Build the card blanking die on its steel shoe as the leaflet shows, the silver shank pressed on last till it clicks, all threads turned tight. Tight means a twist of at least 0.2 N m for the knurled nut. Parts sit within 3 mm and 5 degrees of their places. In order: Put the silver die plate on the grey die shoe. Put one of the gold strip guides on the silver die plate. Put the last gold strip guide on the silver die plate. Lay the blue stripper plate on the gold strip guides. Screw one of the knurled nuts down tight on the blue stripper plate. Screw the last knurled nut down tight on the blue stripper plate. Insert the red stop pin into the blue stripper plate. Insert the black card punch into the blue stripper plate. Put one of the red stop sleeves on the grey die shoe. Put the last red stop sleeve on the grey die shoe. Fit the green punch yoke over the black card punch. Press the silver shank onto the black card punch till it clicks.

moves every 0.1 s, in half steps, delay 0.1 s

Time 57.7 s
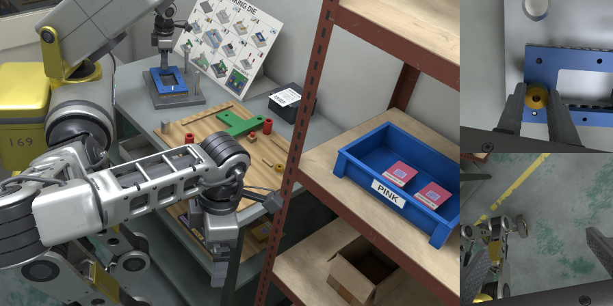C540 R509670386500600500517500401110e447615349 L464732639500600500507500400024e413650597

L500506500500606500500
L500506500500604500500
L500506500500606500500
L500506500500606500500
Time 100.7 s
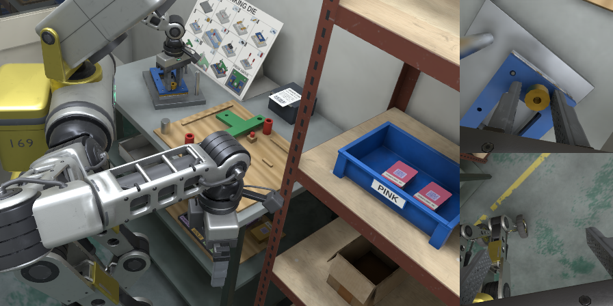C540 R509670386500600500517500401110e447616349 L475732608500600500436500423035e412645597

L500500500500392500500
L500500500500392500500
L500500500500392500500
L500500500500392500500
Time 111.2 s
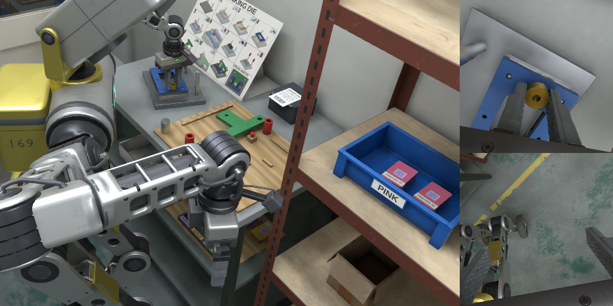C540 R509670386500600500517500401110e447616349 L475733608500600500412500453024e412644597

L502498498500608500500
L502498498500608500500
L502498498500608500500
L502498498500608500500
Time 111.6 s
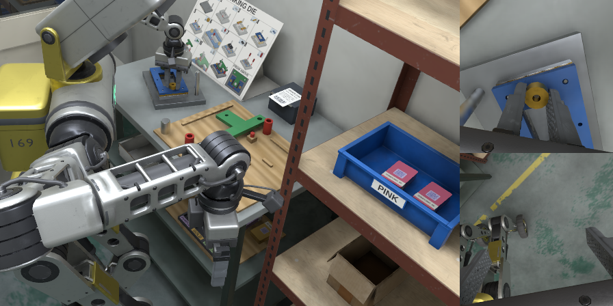C540 R509670386500600500517500401110e447616349 L475733608500600500405500531024e411645597

L502498498500606500500
L502498498500600500500
L500498500500564500500
hold
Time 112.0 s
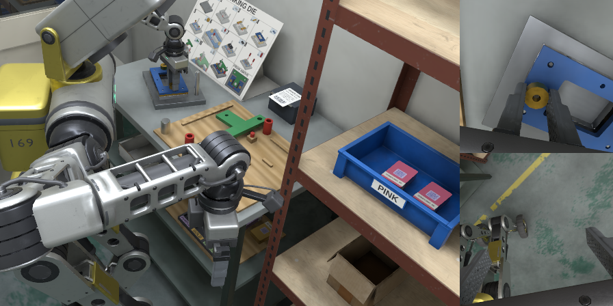C540 R509670386500600500517500401110e447616349 L475733608500600500454500589024e412645597

L500498500
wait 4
L500496500
hold
hold
L500496500500498500511
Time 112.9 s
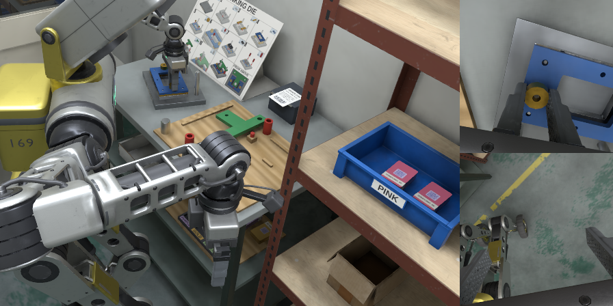C540 R509670386500600500517500401110e447616349 L475733608500600500463500593024e412645597

L500496500500490500500
L500498498500452502500
L500500498500414500500
L500502500500398500500
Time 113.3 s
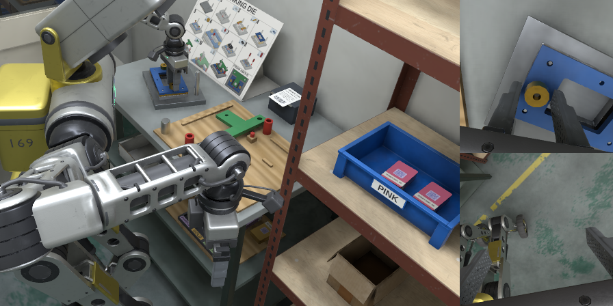C540 R509670386500600500517500401110e447616349 L475732608500600500442500581035e412645597

L500500500500394500500
L500500500500394500500
L500500500500394500500e498506500
L500500500500394500500
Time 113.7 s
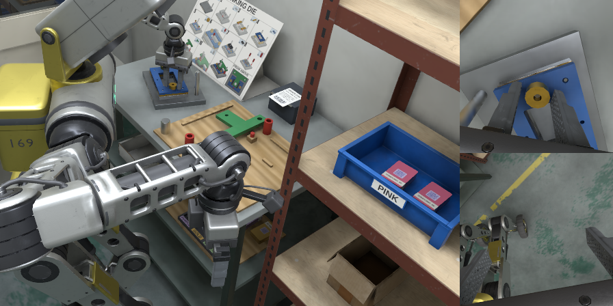C540 R509670386500600500517500401110e447616349 L475732608500600500401500516035e412644597

L500500500500394500500
L500500500500392500500
L500500500500392500500
L500500500500394500500
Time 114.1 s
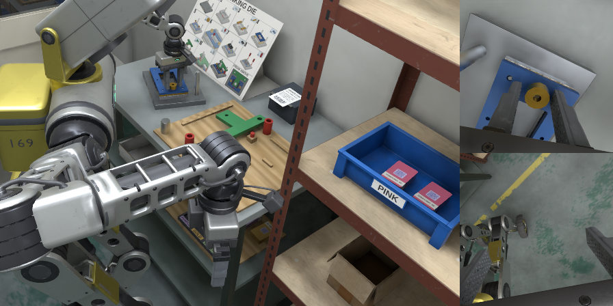C540 R509670386500600500517500401110e447616349 L475732608500600500420500440035e411645597

L500500500500394500500
L500500500500394500500
L500500500500394500500
L500500500500392500500
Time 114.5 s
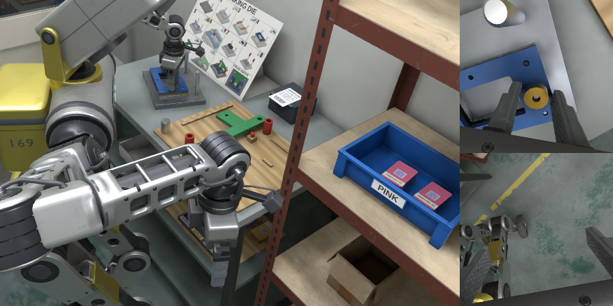C540 R509670386500600500517500401110e447616349 L475732608500600500487500401035e412645597

L500500500500392500500
L500500500500394500500e498504500
L500500500500394500500
L500500500500394500500
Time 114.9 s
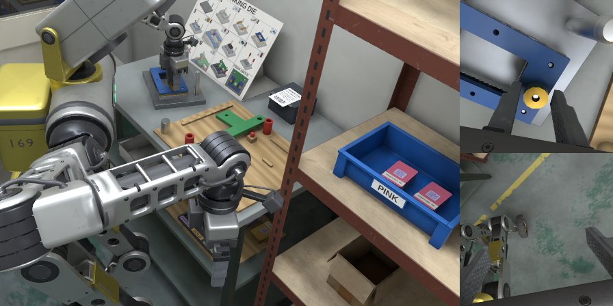C540 R509670386500600500517500401110e447616349 L475732608500600500562500422035e412645597

L500500500500394500500
L500500500500394500500
L500500500500394500500
L500500500500392498500
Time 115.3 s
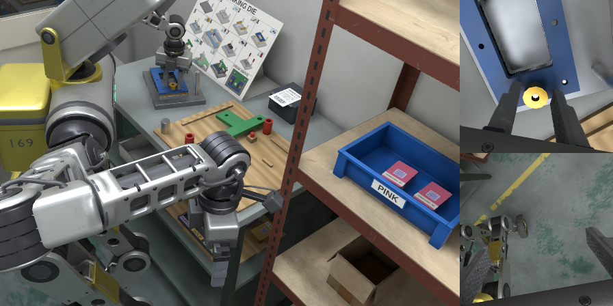C540 R509670386500600500517500401110e447616349 L475732608500600500599500489035e412645597

L500500500502392498500
L500500500500394500500e498506500
L500500500500402500500
L502500500500436500500
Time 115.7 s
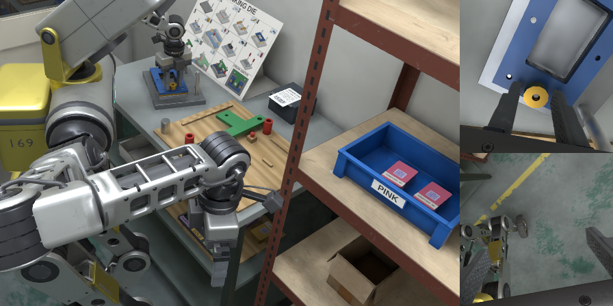C540 R509670386500600500517500401110e447616349 L475732608500600500577500564035e411645597

L500500498500476500465
L500500500500494500500
L498500500500504500500
L500500502500544500500
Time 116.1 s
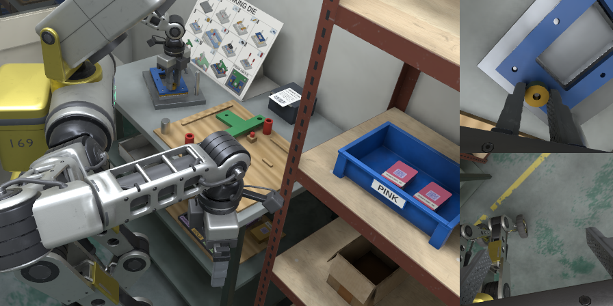C540 R509670386500600500517500401110e447616349 L475732608500600500563500578026e412645597

L500500502500586500500
L500500502500604500500
L500500502500608500500
L500500502500608500500
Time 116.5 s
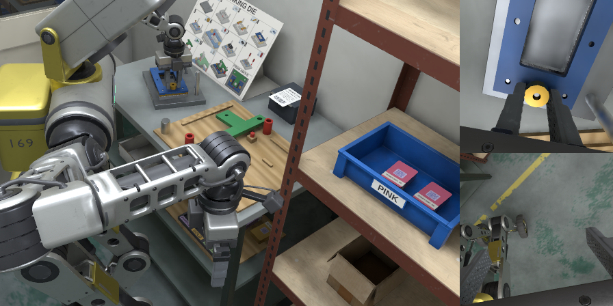C540 R509670386500600500517500401110e447616349 L475732608500600500596500527026e412645597

L500500502500608500500
L503500504500610500500
L503500504500610500500
L503500504500610500500
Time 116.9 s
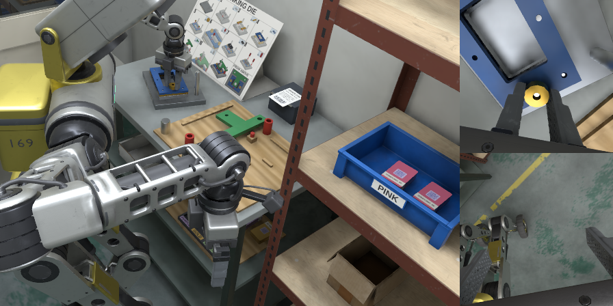C540 R509670386500600500517500401110e447616349 L475732608500600500581500441026e412645597

L504500501502608500500e498506500
L504500501502608498500
L504500501500610498500
L504498501500610500500
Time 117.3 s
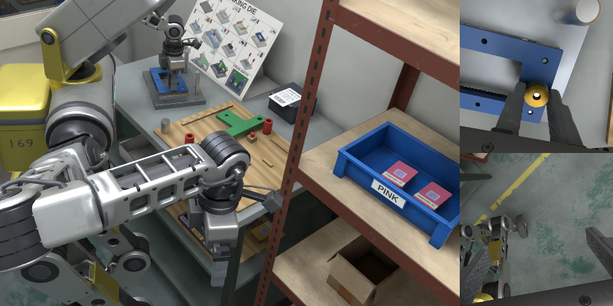C540 R509670386500600500517500401110e447616349 L474732608500600500524500403026e411645597

L504498499500610500500
L506498499500610498500
L506498499500608498500
L506498499498608498500
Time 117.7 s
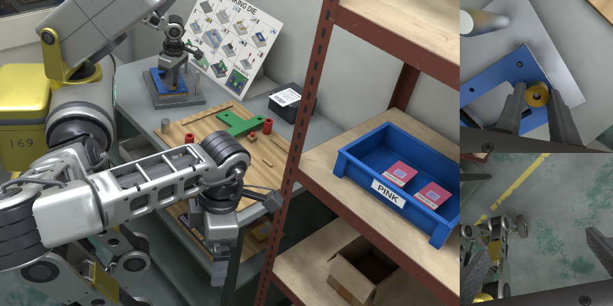C540 R509670386500600500517500401110e447616349 L474732608499600501446500416026e411645597

L504498497498610500500
L504498497500610500500
L504498497500610500500
L504498497498608500500e496508501
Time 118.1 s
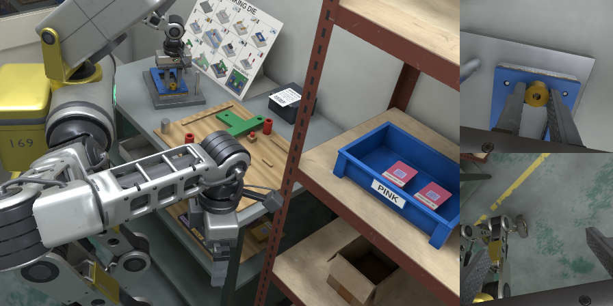C540 R509670386500600500517500401110e447616349 L475732608500600501400500491026e412644597

L504498497498608500500
L501498496500610500500
L502498498500610500500
L502498498500608500500
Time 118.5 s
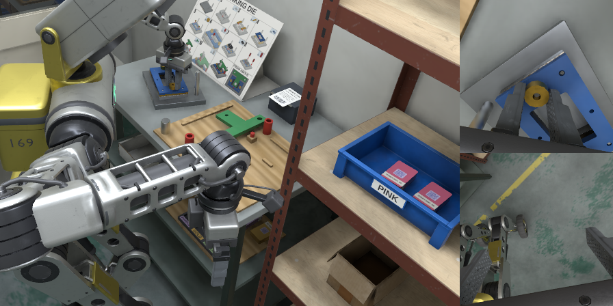C540 R509670386500600500517500401110e447616349 L475732608500600501418500558026e411645597

L500498498500600500500
L500498498500562500500
L500498498500522500500
L500498498500504500500
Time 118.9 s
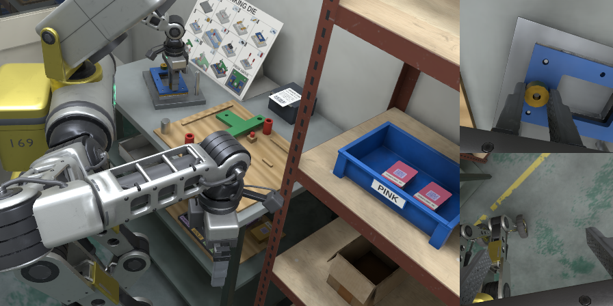C540 R509670386500600500517500401110e447616349 L475732608500600500463500593026e411645597

hold
L500498498500500500510
L500498498500498500509
L500498500500488500500
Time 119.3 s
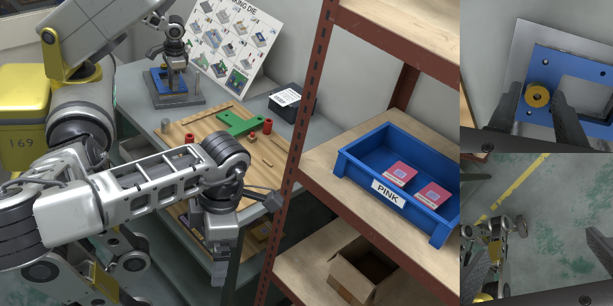C540 R509670386500600500517500401110e447616349 L475732608500600500464500593036e411645597

L500500502500452500500
L500500500500414500500
L500500500500396500500
L498500500500394500500
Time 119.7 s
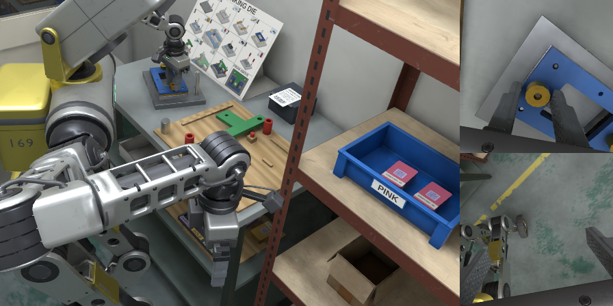C540 R509670386500600500517500401110e447616349 L475732608500600500427500569035e412645597

L500500500500392500500
L500500500500392500500
L500500500500392500500
L500500500500392500500e498506500
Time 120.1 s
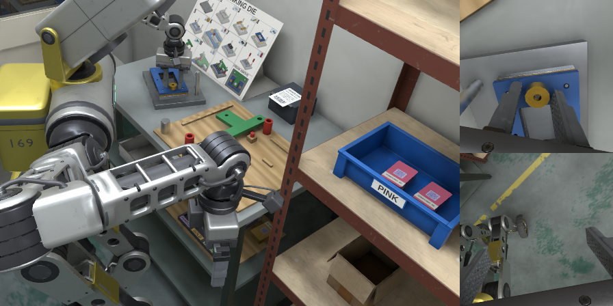C540 R509670386500600500517500401110e447616349 L475732608500600500400500495035e412645597

L500500500500394500500
L500500500500394500500
L500500500500392500500
L500500500500392500500
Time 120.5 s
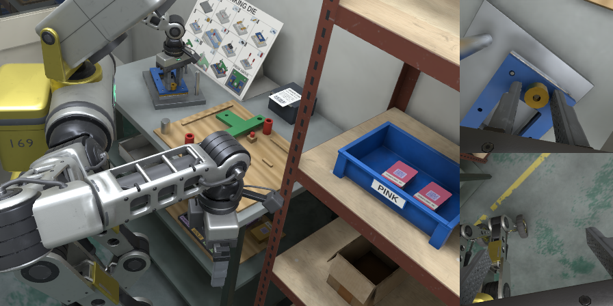C540 R509670386500600500517500401110e447616349 L475732608500600500434500425035e412645597

L500500500500394500500
L500500500500394500500
L500500500500392500500
L500500500500392500500
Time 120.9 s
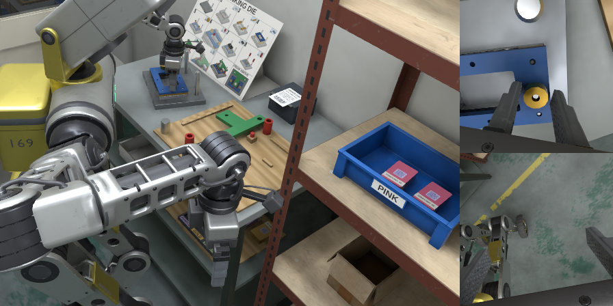C540 R509670386500600500517500401110e447616349 L475732608500600500508500400035e412645597

L500500500500392500500
L500500500500392500500
L500500500500394500500e498506500
L500500500502394500500
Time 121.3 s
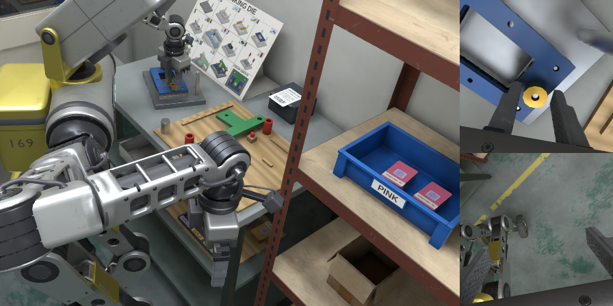C540 R509670386500600500517500401110e447616349 L475732608500600500584500445035e412645597

L500500500502392500500
L500500500500392500500
L500500500500392498500
L500500500500394498500
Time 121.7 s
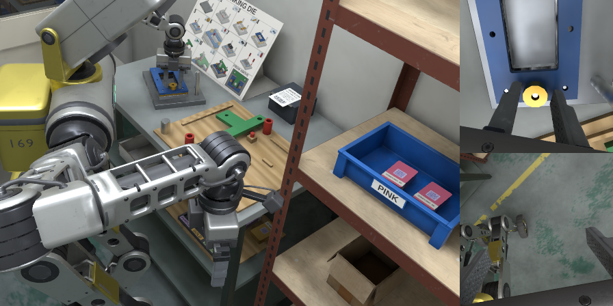C540 R509670386500600500517500401110e447616349 L475732608500600500597500523035e412645597

L500500500500394500500
L500500500500392500500
L500500500500392500500
L500500500500400500500
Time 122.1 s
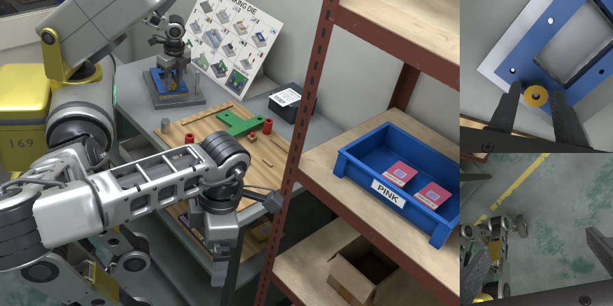C540 R509670386500600500517500401110e447616349 L475732608500600500560500580035e412645597

L500500500500436500500
L500500500500476500465
L500500500500494500500
L500500500500504500500
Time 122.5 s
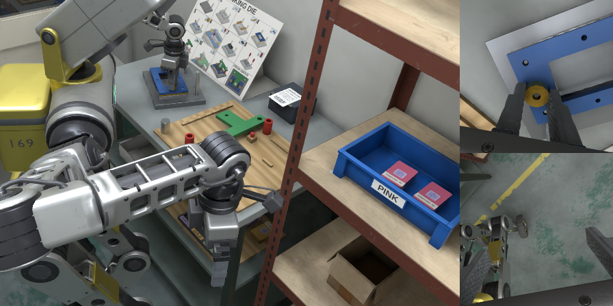C540 R509670386500600500517500401110e447616349 L475732608500600500525500597025e412645597

L500500500500542500500
L500500500500584500500e498504500
L500500500500602500500
L500500500500604500500
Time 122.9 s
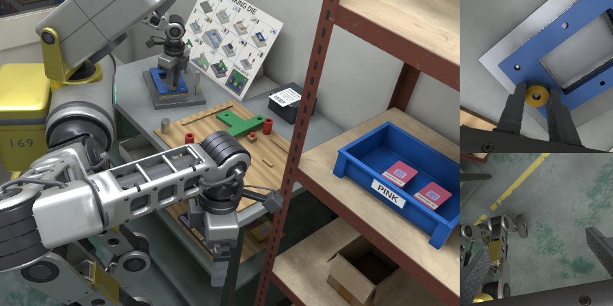C540 R509670386500600500517500401110e447616349 L475732608500600500561500579024e412645597

L500500500500604500500
L500500502500606500500
L502500502500606500500
L502500502500604500500
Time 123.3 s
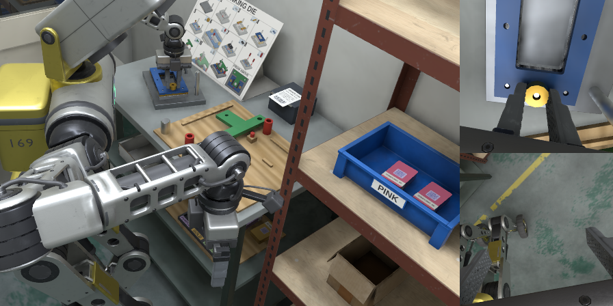C540 R509670386500600500517500401110e447616349 L475732608500600500599500513024e412645597

L502500502500604500500
L502500502500606500500e498506500
L502500502500606500500
L502500502500604500500
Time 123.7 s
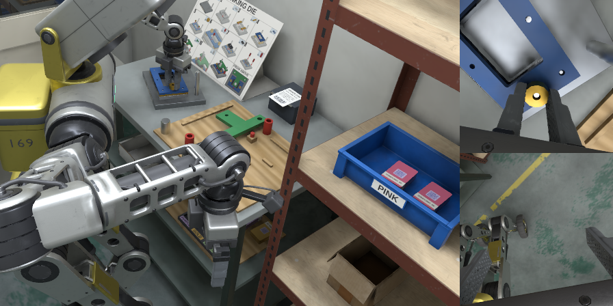C540 R509670386500600500517500401110e447616349 L475732608500600500573500431024e411645596

L502500502500604500500
L504500501500604500500
L504498499500606500500
L504498499500606500500
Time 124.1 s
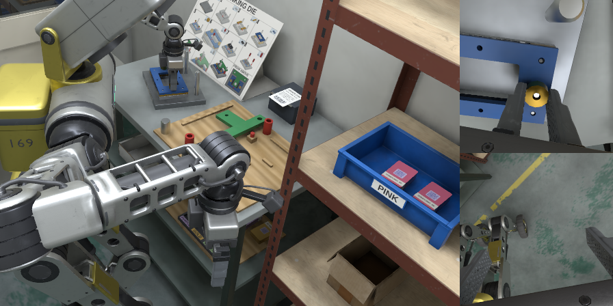C540 R509670386500600500517500401110e447616349 L475732608500600500513500401024e411645596

L504498499500604500500
L504498499500604500500
L504498499500606500500
L504498499500606500500
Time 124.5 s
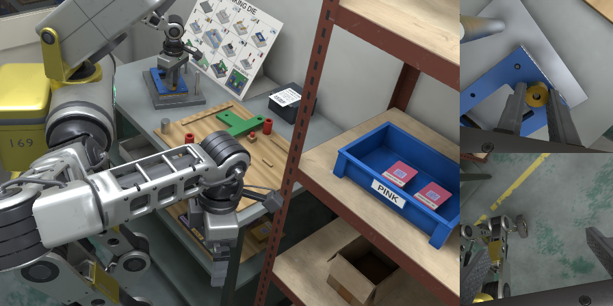C540 R509670386500600500517500401110e447616349 L475732608500600500439500421024e412644597

L504498499500606500500e496510501
L504498497500604500500
L504498497500604500500
L502498498500606500500
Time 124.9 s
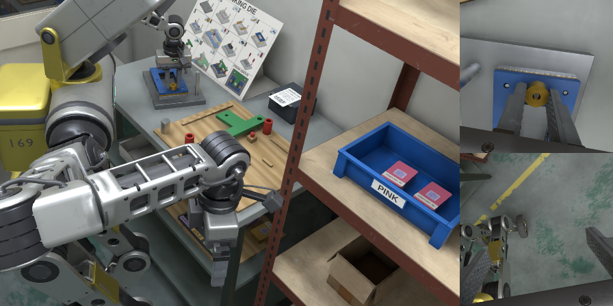C540 R509670386500600500517500401110e447616349 L475732608500600500401500487024e411646596

L502498498500606500500
L502498498500598500500
L502498498500562500500
hold
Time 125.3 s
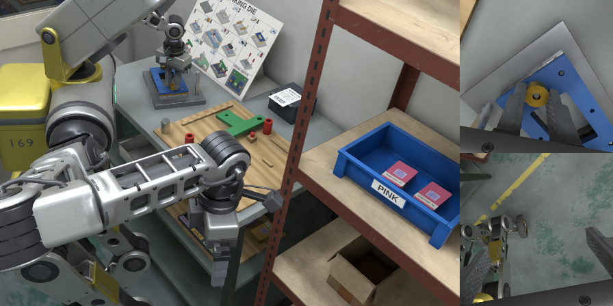C540 R509670386500600500517500401110e447616349 L475732608500600500417500556024e411645597

hold
hold
L502498498500528500500
L502498498500548500500
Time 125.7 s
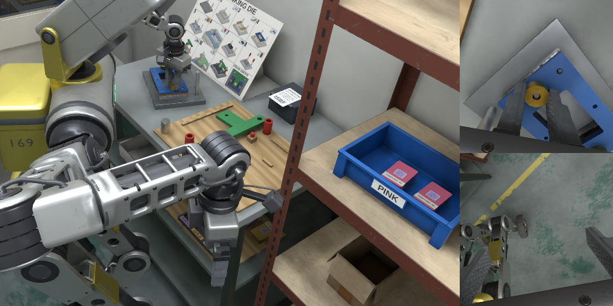C540 R509670386500600500517500401110e447616349 L475732608500600500423500564024e411645597

L502498498500536500500
hold
L502498500500506500500
hold
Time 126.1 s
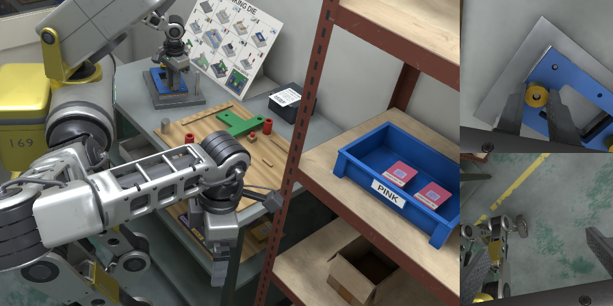C540 R509670386500600500517500401110e447616349 L475732608500600500434500575024e411645597

hold
L502498500500504500514
hold
L500498500500502500500
L498500500
